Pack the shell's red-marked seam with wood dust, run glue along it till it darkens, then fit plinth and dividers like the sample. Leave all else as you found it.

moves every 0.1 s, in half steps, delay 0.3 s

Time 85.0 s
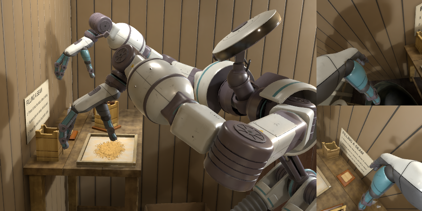C516 R413588671500600500408501461119t521486652i530630654m506630655e514588743 L452603518500600500592500539119t522514652i530370654m506370654e542578438

hold
B499500495
B497501484
B495502468
B492503452
B490504440
B489504433
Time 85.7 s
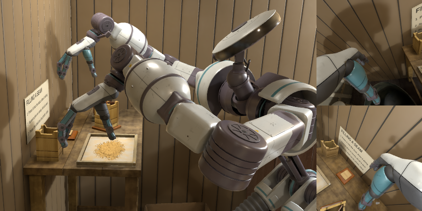C516 R418588679501600501406501465119t521486652i530630654m506630655e522588748 L449603526500600500594500535119t522514652i530370654m506370654e536578442

B489504430
B489505431
B489505436
B491503444
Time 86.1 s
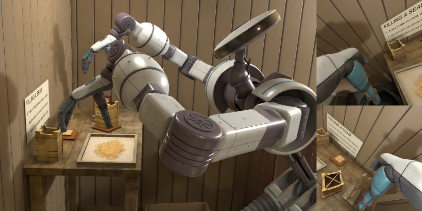C516 R442588716500600500401500484119t521486652i530630654m506630655e558589762 L444603559500600500599500516119t522514652i530370654m506370654e512578459

B493502456
B495502471
B498501488
hold
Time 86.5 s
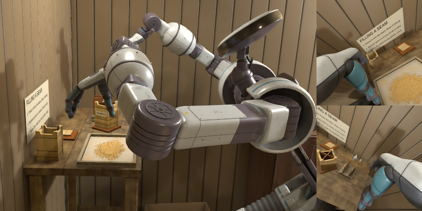C516 R470587742500600500400500501119t521486652i530630654m506630655e591589768 L445603587500600500600500499119t522514652i530370654m506370654e495578478

hold
hold
hold
hold
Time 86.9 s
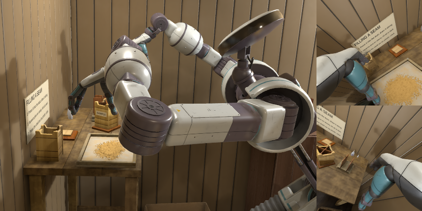C516 R473588745500600500400500503119t521486652i530630654m506630655e595589769 L444603590500600500600500497119t522514652i530370654m506370654e493578480

hold
hold
R479502486508494502500t500501500i500499500m500499500 L490504499498512501500t500499500i500501500m500501500
R458504470515486506500t500504501i500496501m500495500 L480506499495526505500t500496501i500504501m500505500
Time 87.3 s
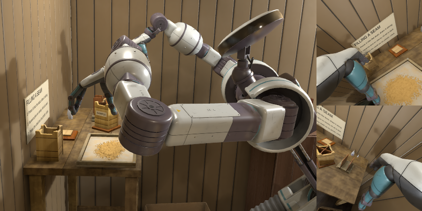C516 R473588745501600500400501503119t521486652i530630654m506630655e595588769 L445603591500600500600500497119t522514652i530370654m506370654e493578480

R434506451522478510500t500508501i500492501m500492500 L466508497494542509500t500492501i500507501m500508500
R417512439530472512500t500510501i500490501m500490500 L456512494493552511500t500492501i500507501m500505500
R408516432531470515500t500511500i500490500m500489500 L452514493493558511500t500494500i500505500m500505500e518520472
R408522434531470515500t500511500i500490500m500489500 L452514495491558510500t500497501i500501500m500501500e514516477
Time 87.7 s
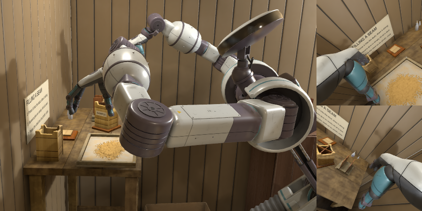C516 R462589739495599512400496491111t522492653i530623655m506624654e594576768 L439604591495600496596503473112t522508653i530376655m506376654e494580478

R409528438531468515500t500511500i500490500m500489500 L452512495491558512500t500489502i500506501m500505500e510518484
R411534439531468516500t500511500i500489500m500489500 L453512498493558513500t500499500i500501500m500502500e510522484
R413540438529470516500t500511500i500489500m500489500e430446469 L453512496493560511500t500496500i500503500
R415544438529470514500t500511500i500490500m500489500e424458467 L452514495493560511500t500492500i500506500m500503500
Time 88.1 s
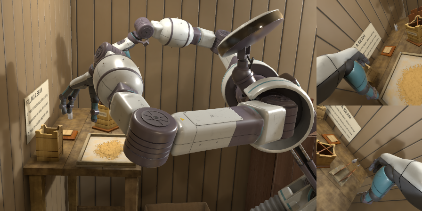C516 R442594726481593533406492467084t522506653i530610655m506610654e584551762 L429607589485599492576506435099t522499655i530382655m506380654e497584474

R415552440529470514500t500510500i500490500m500489500 L452514495493558511500t500502500i500499500m500501500
R416554442529470516500t500510500i500489500m500489500 L452512495491558512500t500506499
R420558443527470514500t500509500i500489500m500489500 L453514496491558512500i500495499m500499500
R423564446527472514500t500509500i500494500m500495500 L454512494491556510500
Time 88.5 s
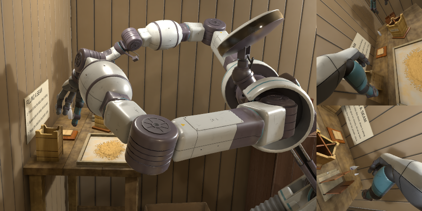C516 R426602715466583545414493449061t522517653i530598655m506598655e567540754 L419609589476597494545506411091t522495654i530385655m506382654e496588474

R430576452524476512500t500502500i500496500m500496500 L462512494494546509500t500501500e483510526
R442586462520480510500t500502500 L471508499494534507500
R465586476513486507500i500497500 L485502500497518505500
R483574487507492506500t500507499i500494499m500497499 L498498501
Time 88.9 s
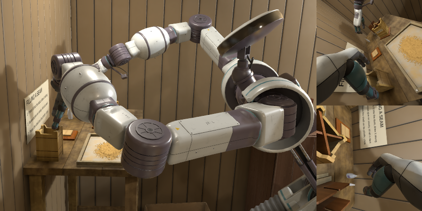C516 R407617703449568552427499431041t521527653i530588655m506589655e549539746 L409613587467594500503501400102t522503653i530381654m506381654e493592479

R495554497t500502500i500500499m500499500
R498532499i500502500
R500514500500498500500
hold
